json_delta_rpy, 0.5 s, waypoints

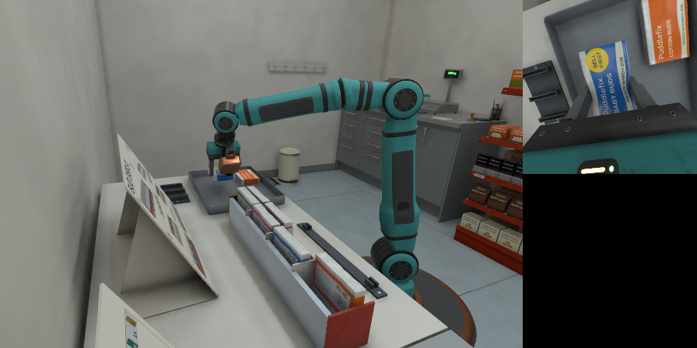R 468 -520 76, -13 -29 -95, -91 40 0, 64. Base. Camera 1144 365 455, -67 -67 -33, -72 70 3

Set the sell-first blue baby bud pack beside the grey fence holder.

{"arm": {"position": {"x": -2.4, "y": 57.4, "z": 28.9}, "rotation": {"roll": 6.9, "pitch": -3.0, "yaw": -22.1}, "grip": 0.58}, "base": {"forward": 0.0, "left": 0.3, "turn_left": 0.0}}
